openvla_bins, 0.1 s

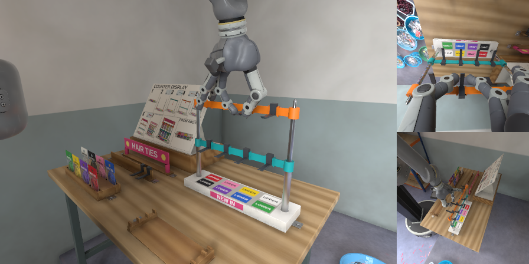R 105 -62 570, 17 85 49, -74 -22 64, 14, tips 0 -20 176, 30 111 168, 0 18 178, -30 114 166. Base. Camera 375, -1 -97 -25

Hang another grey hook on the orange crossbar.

119 123 125 128 128 128 25 128 128 128 128 129 127 128 128 128 128 128 128 128 128 128
